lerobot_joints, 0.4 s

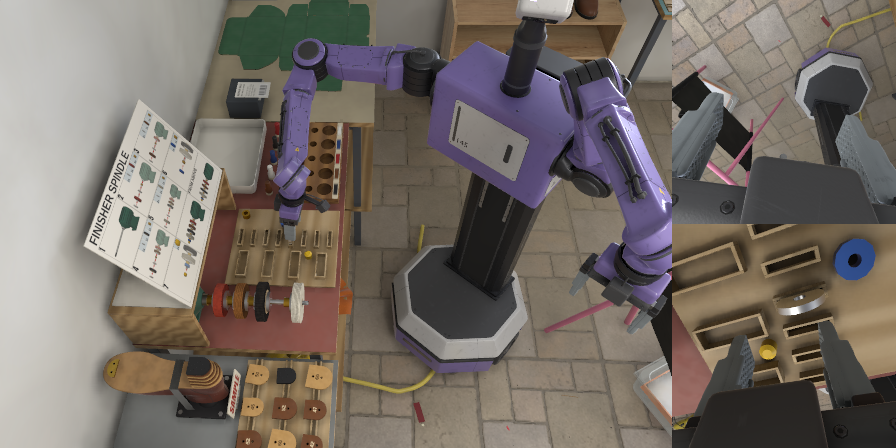R joints 89 66 75 106 55 86 -107, 496 -322 91, 9 -3 -100, -83 -55 -6, 55. L joints 162 -16 -48 88 60 -112 -8, 423 413 492, 0 0 -100, 0 -100 0, 94. Torso joints 793. Camera 1018 396 1347, -40 -42 -82, -69 73 -4
{"right_j1.pos": 88.9, "right_j2.pos": 66.3, "right_j3.pos": 75.0, "right_j4.pos": 105.7, "right_j5.pos": 55.2, "right_j6.pos": 85.6, "right_j7.pos": -106.7, "right_grip.pos": 58, "left_j1.pos": 161.9, "left_j2.pos": -16.1, "left_j3.pos": -48.0, "left_j4.pos": 87.5, "left_j5.pos": 60.4, "left_j6.pos": -111.8, "left_j7.pos": -8.2, "left_grip.pos": 100, "t1.pos": 792.9}

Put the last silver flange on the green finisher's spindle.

{"right_j1.pos": 90.0, "right_j2.pos": 67.0, "right_j3.pos": 72.5, "right_j4.pos": 105.7, "right_j5.pos": 54.2, "right_j6.pos": 87.3, "right_j7.pos": -114.7, "right_grip.pos": 58, "left_j1.pos": 161.9, "left_j2.pos": -16.0, "left_j3.pos": -48.0, "left_j4.pos": 87.5, "left_j5.pos": 60.4, "left_j6.pos": -111.7, "left_j7.pos": -8.2, "left_grip.pos": 100, "t1.pos": 792.9}
